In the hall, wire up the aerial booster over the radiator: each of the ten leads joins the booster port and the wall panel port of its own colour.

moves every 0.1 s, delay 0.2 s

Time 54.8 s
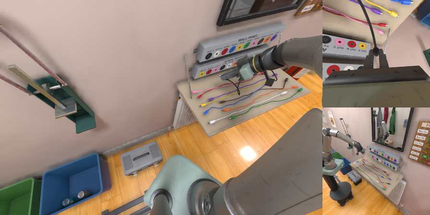C558 R579613364455581537434498425012e562528271

R534527532501515499500e510518529
R532527533501514499500e510521531
R529527534500513499500e510522530
R527526534500513499500e510523529
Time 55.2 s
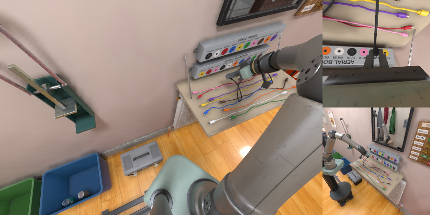C558 R593624377465581547419499441012e567536284

R521523532501511499500e508521526
R514517529501509499500
R507510523500507499500
R501506517500505500500
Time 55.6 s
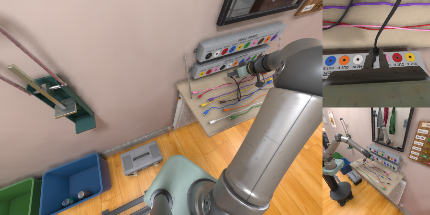C558 R603634391474582552410500456012e570545296

R499502509
hold
hold
hold
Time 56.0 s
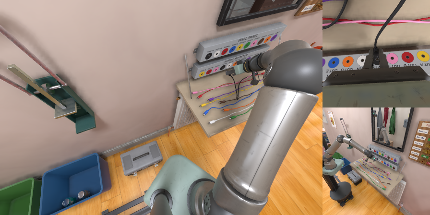C558 R603636396477582553408500460012e570548299

R498500504
R496501509
R495501512
R495501512
R496500511
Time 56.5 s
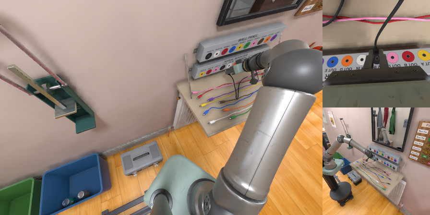C558 R602636399477582553408500460012e570550300

R497500509
R497500507
R497500505
R498499504
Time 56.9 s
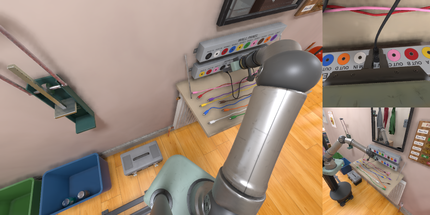C558 R600636403477582553408500460012e569552303

R498499504
R496500505
R495500507
hold
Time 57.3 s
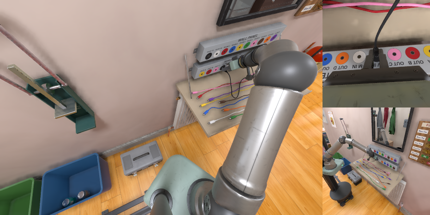C558 R600636404477582552408500460012e569552304

hold
hold
R495500506
R494500508
hold
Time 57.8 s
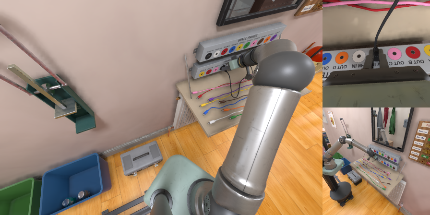C558 R599636405477582552408500460012e568553304

R494501508
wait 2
R493501509
R492501511
R491501512
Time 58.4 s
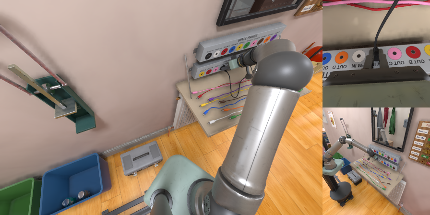C558 R599636405478583552408500460012e568553305

R490501513
hold
hold
R490501512
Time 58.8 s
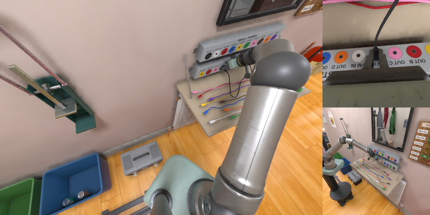C558 R599636407478583551408500461012e568554305

R488501513
hold
hold
R495500506
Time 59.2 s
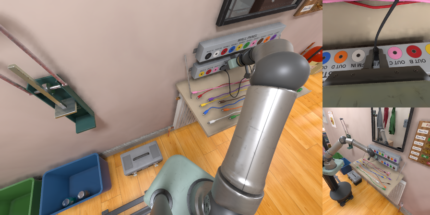C558 R599636407478583551408500461012e567554305

R500499500
R501499499
hold
hold
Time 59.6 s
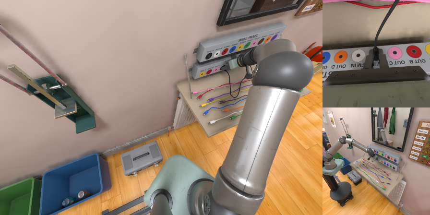C558 R599636406477582553408500460012e569553304

R500499499500500500510
R500499499500500500509
hold
hold
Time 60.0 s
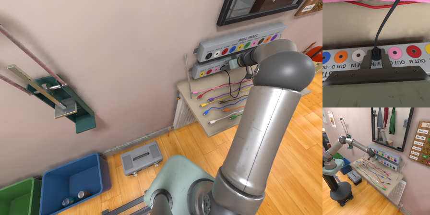C558 R599636406477582553408500460022e569553304

R499496498500499500500
R499489495500497500500
R496484491501494500500
R491484488501490500500e497490491
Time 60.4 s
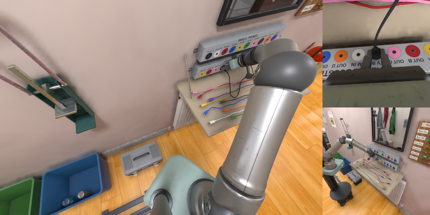C558 R599633405476582552409500458021e569552303

R485487484500486499500
R481491482501483499500
R480495480501482499500
R480498480501482499500
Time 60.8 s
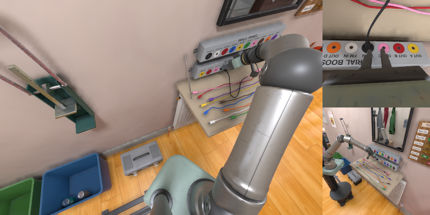C558 R593628398467581548419502441021e568547298

R479500481500481500500
R480501480500481500500
R481503481501481500500
R482503481501481500500
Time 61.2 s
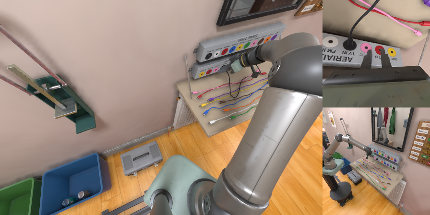C558 R584627389455581538439503421021e569544295

R483503483500481500500
R482503484499482500500
R482503485499482500500
R482504486500481500500e496503504
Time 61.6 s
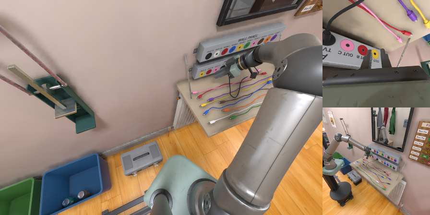C558 R576629381447581524464504407021e570544294

R483504487500481500500
R482505489499482500500
R481506491498482499500
R481507492498482499500
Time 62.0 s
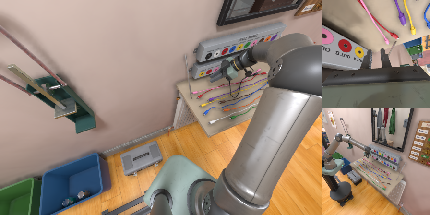C558 R568630375442581508492504400021e568545296

R481508493498483500500
R482510494498485500500
R483511495499488500500
R486511495500492500500
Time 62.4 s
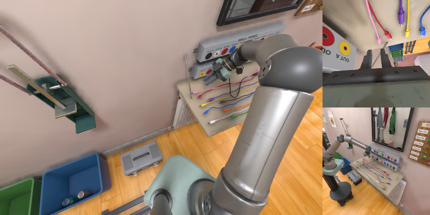C558 R560634372443582490517501402021e566548300

R491508496500496499500
R496504499
R499500500500500500500
R501500500
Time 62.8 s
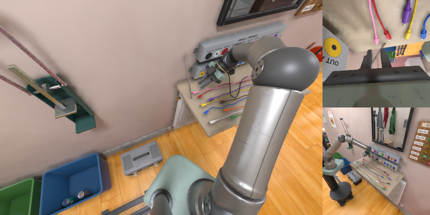C558 R556637370445582486525500403021e565549301

hold
R499503500
R496508499
R492513497
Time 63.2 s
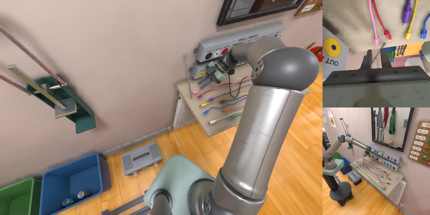C558 R556638370445582486525501403021e565549301

R489518496500499500500
R490521496
R494521498e496507507
R497518499
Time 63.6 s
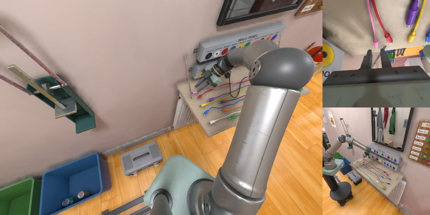C558 R552645369445582485526500403021e564550303

R499513500
R501507500
R501503500
hold
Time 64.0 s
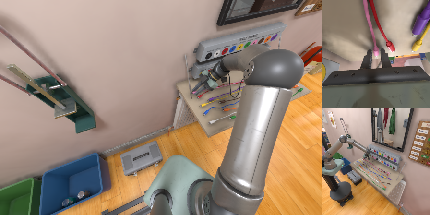C558 R551651369445582485526500403021e564553305

R500501500500500500479
hold
R499501501
hold
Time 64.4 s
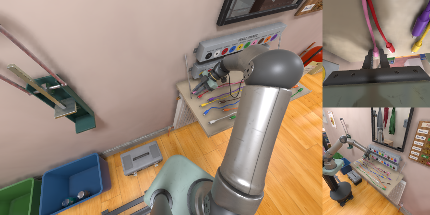C558 R551651369445582485526500403013e564553305

hold
hold
R499493499500501500500
R499484497500503500500
R500473492500505501500
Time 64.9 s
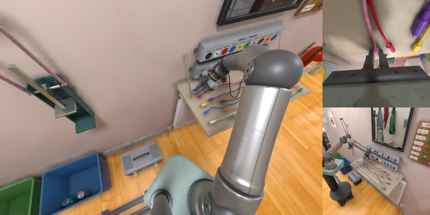C558 R551651369445582485526500403012e563552304

R500466487500507501500
R498459482500509501500
R497455478499511502500
R497454476499513502500
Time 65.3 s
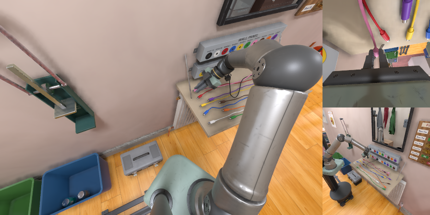C558 R551638364443582491517501401012e562541293

R496454475500514502500e487470454
R496457477500516502500
R498463480499518501500
R502471486499518501500
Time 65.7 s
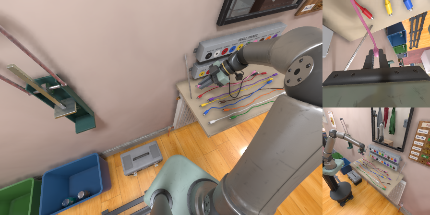C558 R550618354440580503496501400012e558529273

R504478491500518501500
R508488497500518500500
R512495501500518500500
R517502509499518500500
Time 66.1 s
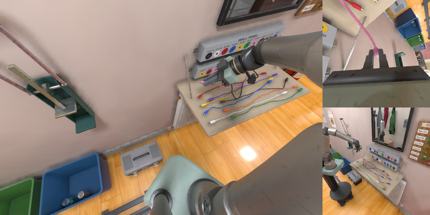C558 R551606348442579520468500405012e555523258

R522508514499518499500
R527516520500519499500
R531521524500519499500
R534526528499518499500
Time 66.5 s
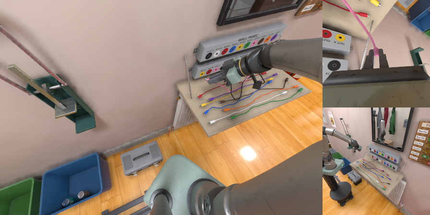C558 R559608353450580534443499418012e556523259

R535528531499516499500
R536528532500515499500
R536528533500515499500
R534527534500514499500e509519535
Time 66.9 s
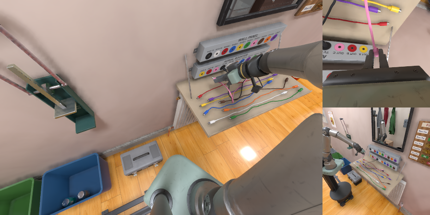C558 R574620366461581544424499435012e561528272

R531526534500512499500
R524522532500510499500
R519517529500509499500
R510511524500507499500
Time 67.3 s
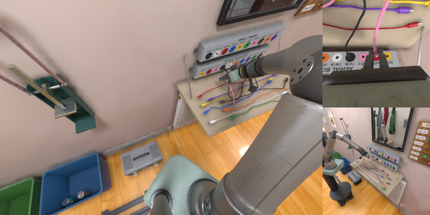C558 R588631381471581551413499451012e565537286

R503506518500505499500
R501502509500503500500
R500500503
hold
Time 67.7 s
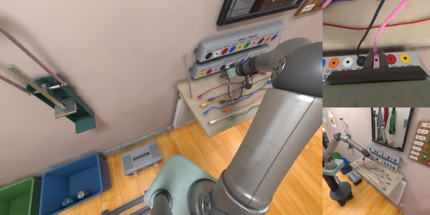C558 R592636390477582553408500460012e565541292

hold
hold
hold
hold
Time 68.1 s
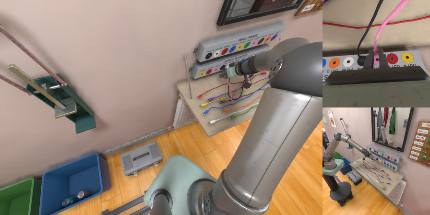C558 R592636390477582553408500460012e565541292

R498500504
R497501509
R495501512
R495500512
